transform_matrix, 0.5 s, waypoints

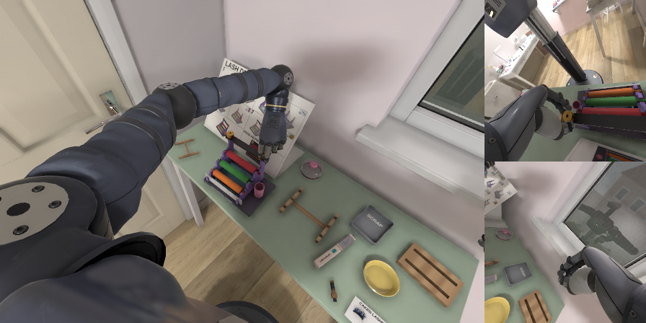R 469 -270 288, 33 8 -94, 91 25 33, 0, tips 17 45 123, 24 54 125, 6 50 125, -10 42 60, -22 40 54. L 539 234 168, -1 2 -100, 91 41 0, 20, tips 14 -29 125, 24 -63 126, 6 -64 125, -10 -43 56, -22 -42 51. Base. Head 33 51. Camera 114 40 704, 52 34 -78, 54 -84 0
right matrix: -0.260 0.909 0.325 0.469 0.965 0.248 0.079 -0.270 -0.009 0.334 -0.942 0.288; gripper: 0.000; thumb: 0.017 0.045 0.123; index: 0.024 0.054 0.125; middle: 0.006 0.050 0.125; ring: -0.010 0.042 0.060; little: -0.022 0.040 0.054
left matrix: -0.405 0.914 -0.006 0.539 0.914 0.406 0.018 0.234 0.019 0.001 -1.000 0.168; gripper: 0.020; thumb: 0.014 -0.029 0.125; index: 0.024 -0.063 0.126; middle: 0.006 -0.064 0.125; ring: -0.010 -0.043 0.056; little: -0.022 -0.042 0.051
base: 0.000 0.000 0.000
head: 0.575 0.898

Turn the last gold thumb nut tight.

right matrix: -0.260 0.909 0.325 0.468 0.965 0.248 0.079 -0.269 -0.009 0.335 -0.942 0.288; gripper: 0.001; thumb: 0.017 0.046 0.122; index: 0.023 0.052 0.124; middle: 0.006 0.048 0.125; little: -0.021 0.040 0.054
left matrix: -0.945 0.327 -0.002 0.538 0.327 0.945 0.022 0.236 0.009 0.021 -1.000 0.171; gripper: 0.030; thumb: 0.015 -0.024 0.125; index: 0.024 -0.070 0.126; middle: 0.006 -0.070 0.125; ring: -0.010 -0.041 0.062; little: -0.021 -0.040 0.056
head: 0.572 0.899
